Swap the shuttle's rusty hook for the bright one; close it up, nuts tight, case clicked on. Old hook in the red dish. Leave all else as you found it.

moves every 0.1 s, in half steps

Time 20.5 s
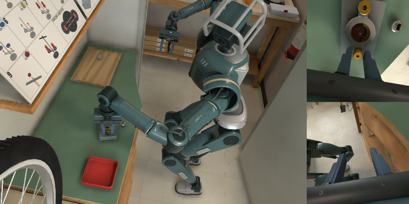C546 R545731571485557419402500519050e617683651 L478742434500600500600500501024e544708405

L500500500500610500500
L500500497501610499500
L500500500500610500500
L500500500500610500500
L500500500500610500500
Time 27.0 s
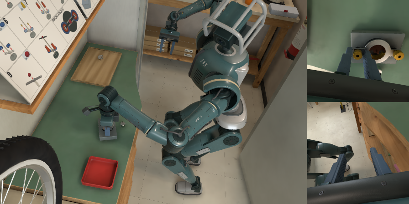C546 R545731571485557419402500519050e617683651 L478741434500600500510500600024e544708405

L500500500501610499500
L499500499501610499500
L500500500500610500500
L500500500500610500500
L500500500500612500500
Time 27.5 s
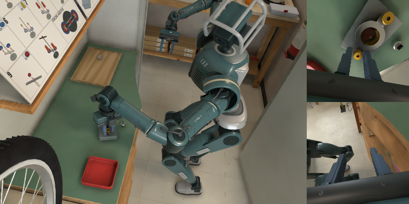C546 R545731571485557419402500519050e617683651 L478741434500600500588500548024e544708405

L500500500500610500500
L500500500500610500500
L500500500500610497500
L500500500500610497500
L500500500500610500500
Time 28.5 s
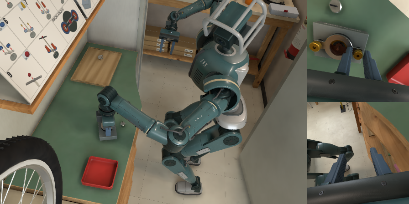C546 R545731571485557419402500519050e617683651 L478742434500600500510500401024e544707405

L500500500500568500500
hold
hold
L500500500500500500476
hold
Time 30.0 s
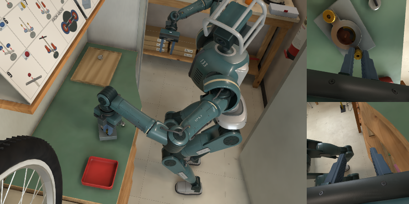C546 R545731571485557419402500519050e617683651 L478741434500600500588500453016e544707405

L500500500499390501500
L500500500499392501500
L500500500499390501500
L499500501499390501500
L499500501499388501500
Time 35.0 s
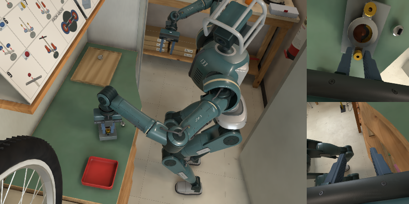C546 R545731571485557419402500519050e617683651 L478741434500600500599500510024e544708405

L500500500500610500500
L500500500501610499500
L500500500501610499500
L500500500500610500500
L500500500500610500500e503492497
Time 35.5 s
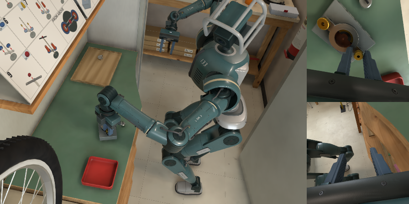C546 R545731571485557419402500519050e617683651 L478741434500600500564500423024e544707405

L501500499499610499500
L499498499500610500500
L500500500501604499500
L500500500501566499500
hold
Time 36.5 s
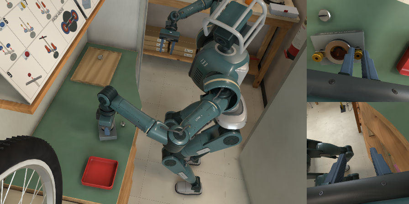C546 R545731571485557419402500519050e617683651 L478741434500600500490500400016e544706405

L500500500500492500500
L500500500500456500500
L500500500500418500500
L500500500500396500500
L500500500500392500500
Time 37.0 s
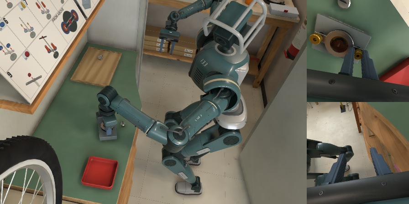C546 R545731571485557419402500519050e617683651 L478741434500600500538500408016e544707405

L500500500499392501500
L500500500499390501500
L499500501499390501500
L499500501499392501500
L499500501499390501500e501496499
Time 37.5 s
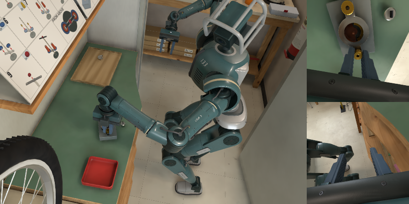C546 R545731571485557419402500519050e617683651 L478741434500600500599500489016e544708405

L499500501499392501500
L499500501499390501500
L499500501499392501500
L499500501499390501500
L499500501499390501500
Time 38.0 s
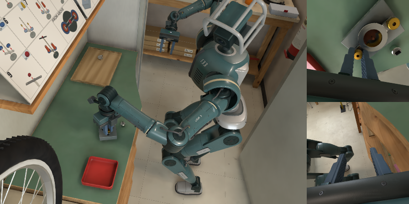C546 R545731571485557419402500519050e617683651 L478741434501600500565500576016e544707405

L499500501499390501500
L499500501499392501500
L499500501499390501500
L499500501499390501500
L499500501499392501500
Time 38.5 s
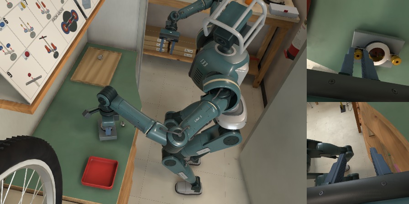C546 R545731571485557419402500519050e617683651 L479741434501600501473499596016e544708405

L499500501499392501500e501498499
L499500501499392501500
L499500501497390500500
L500500500497392500500
L500500500499390501500
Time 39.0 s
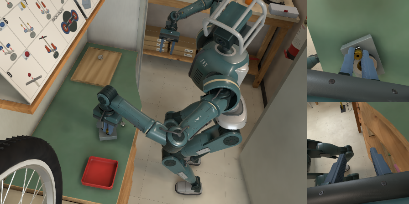C546 R545731571485557419402500519050e617683651 L478741434500600500406500533016e543709405

L500500500500390503500
L500500500500398500500
L500496500500434500500
L500494500
L500494500
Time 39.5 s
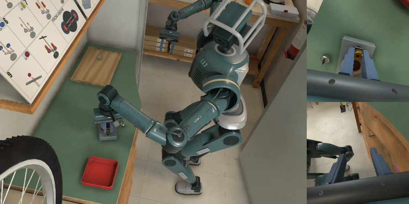C546 R545731571485557419402500519050e617683651 L478740434500600500403500475016e543709405

hold
hold
L500494500e503490497
L500488500e503484497
L499482499e501482499
L500484497500504500500e499482499
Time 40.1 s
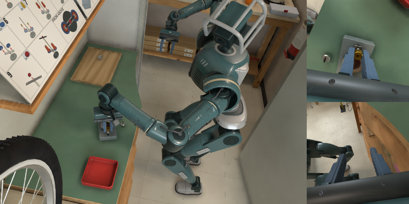C546 R545731571485557419402500519050e617683651 L478739434500600500403500475016e543707405

L503490483500530500500
L506500469500558500500
L509514463501572499500
L508526468500574497500
L508532470499574499500
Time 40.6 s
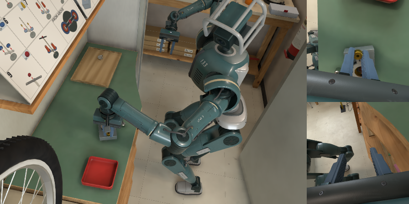C546 R545731571485557419402500519050e617683651 L480740427500600500402500522016e547706402

L506532472500574500500
L505532473500576500500
L505534476500574500500
L505532485500562500500
L503528489500546500500
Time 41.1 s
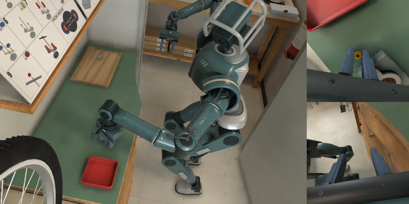C546 R545731571485557419402500519050e617683651 L481748421500600500434500575016e551708399

L501520496500526500500
L500514497
hold
hold
L500502500500500500510
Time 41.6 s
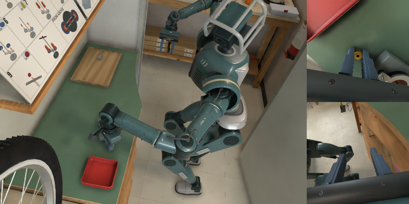C546 R545731571485557419402500519050e617683651 L481751420500600500443500582016e552709399

hold
hold
hold
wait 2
L500496500
L500490500
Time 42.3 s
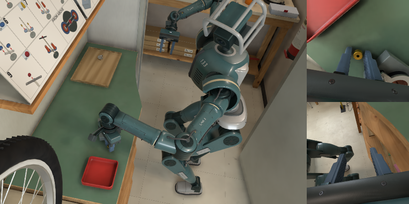C546 R545731571485557419402500519050e617683651 L481751420500600500443500582026e552709399

L500482500
L500478500
L499474504501516499500
L496474513501548499500
L495472518500572500500
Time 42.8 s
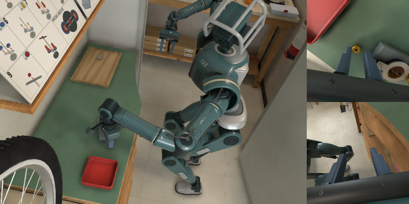C546 R545731571485557419402500519050e617683651 L481745422500600500462500593026e550708400

L495474521500580500500
L497474520500580500500
L495478521501582499500
L494482525500580500500
L494486528500580500500
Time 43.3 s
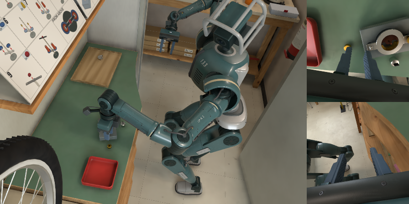C546 R545731571485557419402500519050e617683651 L480739427500600500526500597026e547706402

L495490530500580500500
L494494531501580499500e484490510
L492496532501580499500
L492498532500580500500
L492498532500580500500
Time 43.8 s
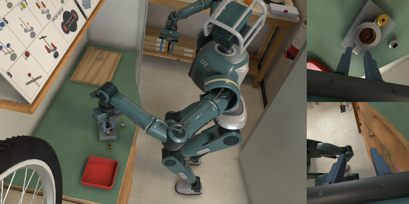C546 R545731571485557419402500519050e617683651 L478737436500600500587500549026e543704405

L494498534500580500500
L494498534500580500500
L494498534500582500500
L492496532501582499500
L492496532500580497500
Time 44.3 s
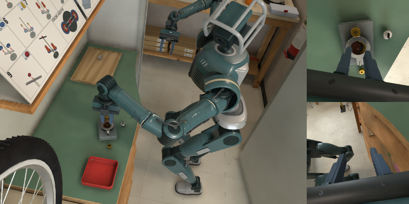C546 R545731571485557419402500519050e617683651 L476737444500600500598500479026e539704409

L494498534500580500500
L494498534500580500500
L495498530500574500500
Re500502500 L494498525501562499500e490484513
L494498520500548500500e494478508
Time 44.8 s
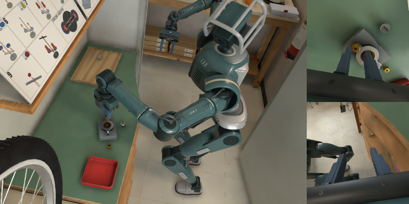C546 R545731571485557419402500519050e617683651 L474736452500600500566500425026e535703414

L496498513500534500500
L500500508500520500500
hold
hold
hold
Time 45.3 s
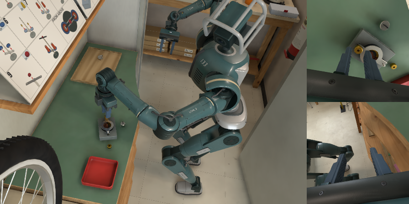C546 R545731571485557419402500519050e617683651 L474736454500600500557500418026e535701415

L501516499
L501530499
L501532499
L500522500
hold
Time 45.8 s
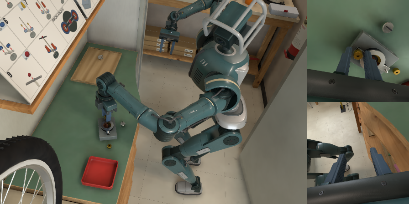C546 R545731571485557419402500519050e617683651 L474742453500600500557500418026e535703414

hold
hold
L500500500500500500474
hold
hold
hold
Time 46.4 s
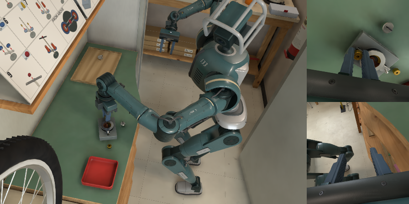C546 R545731571485557419402500519050e617683651 L474742453500600500557500418016e535703414

hold
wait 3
L500502500500458500500
L500502500500414500500
L500504500500392500500
L500504500499394501500
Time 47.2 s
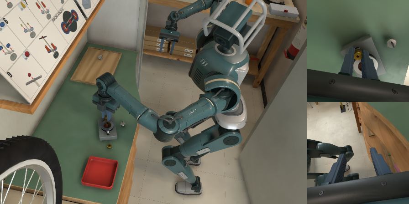C546 R545731571485557419402500519050e617683651 L474742453500600500593500462016e535704414

L500506500499392501500
L500506500499392501500
L500506500500390500500
L500504500500394500500
L500504500499392501500e500496497
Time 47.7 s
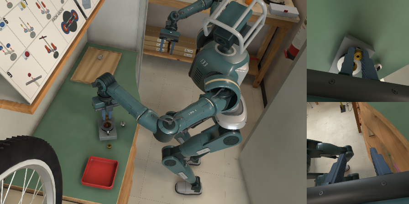C546 R545731571485557419402500519050e617683651 L474742453500600500584500554016e535704414

L500502500499392501500
L500502500499392501500
L500500500499392501500
L500500500499390501500
L500500500499392501500
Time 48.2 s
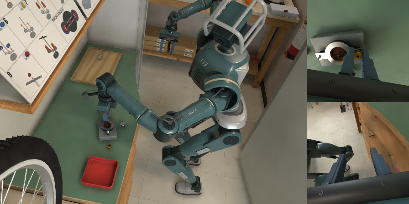C546 R545731571485557419402500519050e617683651 L474742453500600500503500600016e535704414

L500500500499390501500
L500500500499392501500
L500500500499392501500
L500500500499392501500e499496499
L500500500499392501500
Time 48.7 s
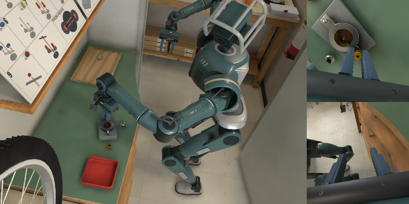C546 R545731571485557419402500519050e617683651 L474742453500600500426500567016e535705414

L500500500499392501500
L500500500499392501500
L500500500499390501500
L500500500500390500500
L500500500500398500500
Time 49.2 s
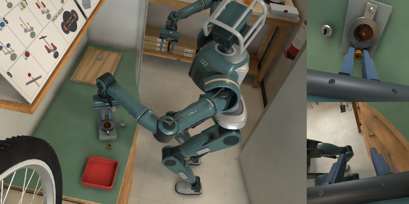C546 R545731571485557419402500519050e617683651 L474742453500600500405500468016e535705414

L500500500500436500500
L500500500500472500500
hold
hold
L500500500500502500510
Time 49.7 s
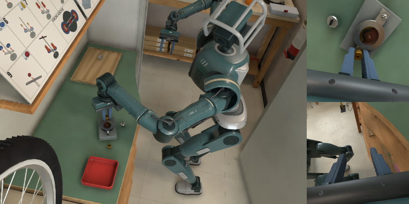C546 R545731571485557419402500519050e617683651 L474742453500600500414500449016e535705414

L500500500500502500508
hold
hold
L500500500500506500500
L499500501500544500500
L499500501500584500500
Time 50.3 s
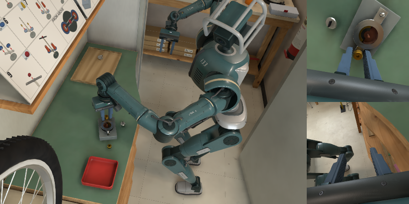C546 R545731571485557419402500519050e617683651 L474742453500600500411500454024e535705414

L500500500500604500500e499492499
L500500500500608500500
L500498500500610500500
L500500500501610499500
L500500500501610499500
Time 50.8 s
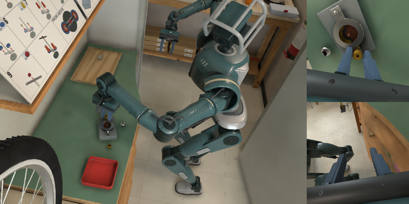C546 R545731571485557419402500519050e617683651 L474742453500600500415500552024e535704414

L500502500500610500500
L500502500500610500500
L500500500500610500500
L500500500500610500500
L500500500500610500500
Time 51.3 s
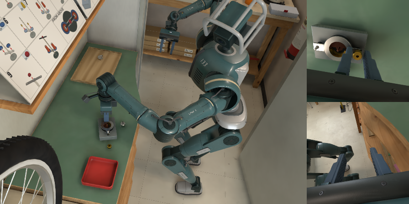C546 R545731571485557419402500519050e617683651 L474742453500600500496500600024e535704414

L500500500500610497500
L500500500500610497500
L500500500500610500500
L500500500501608501500
L500500500501610499500
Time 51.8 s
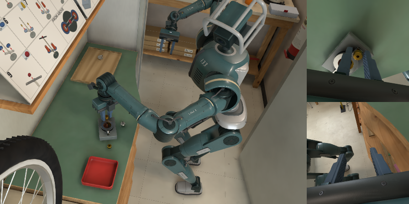C546 R545731571485557419402500519050e617683651 L474742453500600500575500566024e535704414

L500500500501610499500
L500500500500610500500
L500500500500610500500
L500500500499610499500
L500500500500612497500
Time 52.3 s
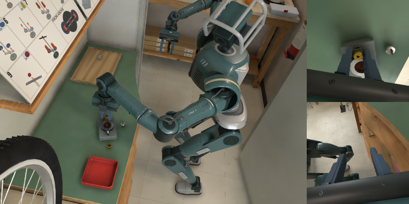C546 R545731571485557419402500519050e617683651 L474742453500600500597500475024e535704414

L500500500501612499500
L500500500501610499500
L500500500500610500500
Re499500499 L500500500500610500500e501492499
L500500500500610500500
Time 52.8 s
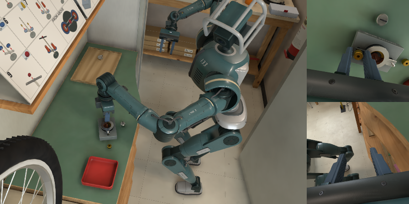C546 R545731571485557419402500519050e617683651 L474742453500600500533500406024e535704414

L500498500501602499500
L500500500501566499500
L500500500500528500500
hold
L500500500500500500476
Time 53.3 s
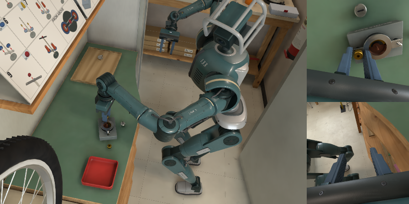C546 R545731571485557419402500519050e617683651 L474742453500600500474500403024e535703414

hold
hold
hold
L500500500500492500500
L500500500500456500500
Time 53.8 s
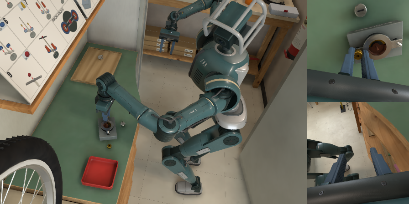C546 R545731571485557419402500519050e617683650 L474742453500600500476500403016e535703414

L500500500500416500500
L501500501499396501500
L501500501499390501500
L501500501500392500500
L501500501500392500500
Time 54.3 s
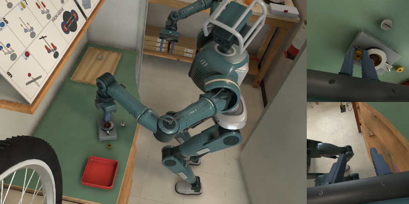C546 R544731571485557419402500519050e617683651 L474742453500600500558500419016e535704414

L501500501499390501500
L501500501499390501500
L500500503499390501500e503494500
L500500503500390500500
L500500503500390500500
